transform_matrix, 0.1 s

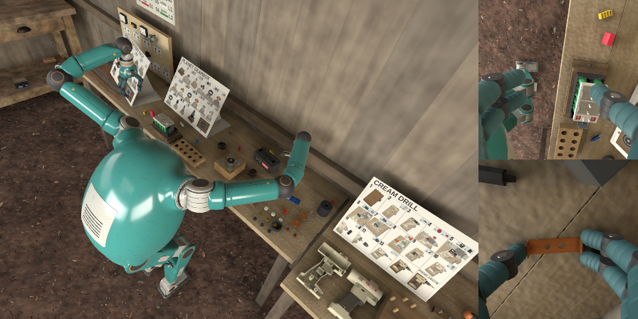R 643 -324 17, 2 1 -100, 76 65 2, 50, tips 0 -38 145, 12 29 147, -12 29 147. L 261 467 235, -1 -1 -100, 100 6 -1, 61, tips 0 40 145, 12 -39 147, -12 -38 146. Base. Camera -310 -678 1075, 55 40 -73, 68 -73 11
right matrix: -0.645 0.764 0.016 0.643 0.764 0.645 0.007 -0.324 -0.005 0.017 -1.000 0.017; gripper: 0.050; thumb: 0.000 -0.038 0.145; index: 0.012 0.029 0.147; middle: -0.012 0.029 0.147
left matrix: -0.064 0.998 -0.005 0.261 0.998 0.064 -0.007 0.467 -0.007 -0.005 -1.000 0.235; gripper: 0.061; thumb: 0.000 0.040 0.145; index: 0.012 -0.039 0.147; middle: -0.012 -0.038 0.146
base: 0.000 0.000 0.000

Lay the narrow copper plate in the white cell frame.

right matrix: -0.658 0.753 0.015 0.642 0.753 0.658 0.008 -0.324 -0.005 0.017 -1.000 0.027; gripper: 0.035; thumb: 0.000 -0.033 0.144; index: 0.012 0.027 0.146; middle: -0.012 0.028 0.146
left matrix: -0.064 0.998 -0.005 0.262 0.998 0.064 -0.007 0.467 -0.007 -0.006 -1.000 0.235; middle: -0.012 -0.039 0.146
